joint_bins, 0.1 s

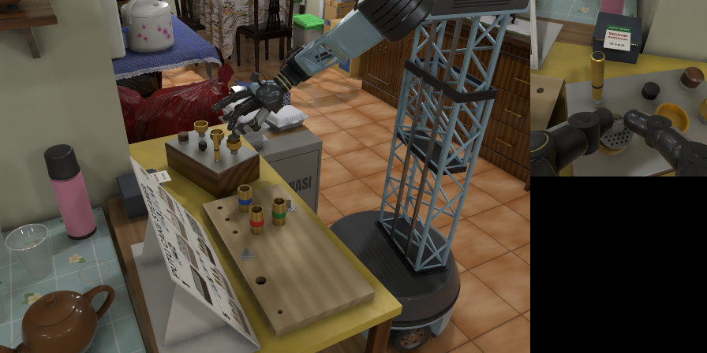R joints -57 98 -42 129 6 -79 146, 626 50 980, 80 15 -58, 24 -97 8, 8, tips 0 -17 176, 30 94 176, 0 15 178, -30 106 172. Torso joints 849. Camera 828 1240 1595, -20 -81 -55, -97 24 -1

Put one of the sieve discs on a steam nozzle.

128 129 128 127 127 127 128 0 128 128 128 128 128 128 128 128 128 128 128 128 128
